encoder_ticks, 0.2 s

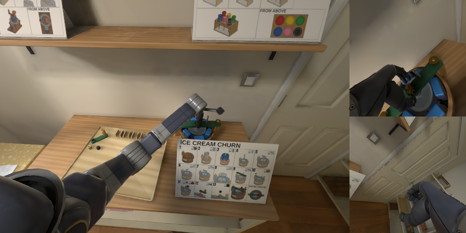R joints 100 75 -53 140 55 -94 36, 353 -400 1278, 26 -33 -91, 89 -29 36, 41, tips 15 19 125, 21 75 126, 4 74 125, -12 74 122, -27 77 110. L joints 1 53 -39 60 10 -73 36, 663 45 1043, 0 -2 -100, -100 -4 0, 45, tips 15 -17 124, 24 -77 126, 6 -76 125, -10 -41 59, -21 -40 54. Torso joints 732. Base. Camera 113 21 1597, 69 20 -69, 28 -96 0
3189,2897,1449,3641,2673,979,2462,41,15,19,125,21,75,126,4,74,125,-12,74,122,-27,77,110,2057,2656,1607,2732,2167,1215,2461,45,15,-17,124,24,-77,126,6,-76,125,-10,-41,59,-21,-40,54,732,0,0,2048

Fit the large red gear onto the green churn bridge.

3189,2897,1449,3641,2673,980,2462,41,15,18,125,20,74,126,4,74,125,-12,75,122,-27,77,110,2056,2660,1609,2735,2169,1208,2460,44,15,-17,124,24,-77,126,6,-77,125,-10,-41,63,-21,-40,56,732,0,0,2048
